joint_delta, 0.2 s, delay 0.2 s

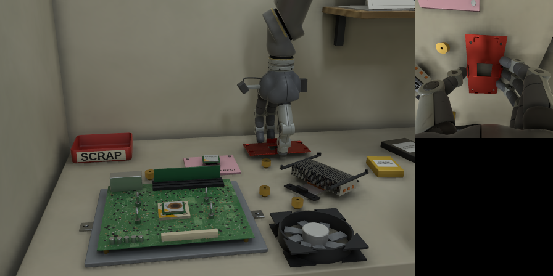R joints -2 48 -34 98 22 53 -13, 588 -228 34, 0 -1 -100, 64 -77 1, 75, tips 0 -49 176, 30 41 178, 0 50 178, -30 41 178. Torso joints 764. Base. Camera 202 707 398, 50 -80 -34, -85 -53 0

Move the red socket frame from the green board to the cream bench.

R498501500502503493502485t500509499i500494499m500493499r500495499 B500500500
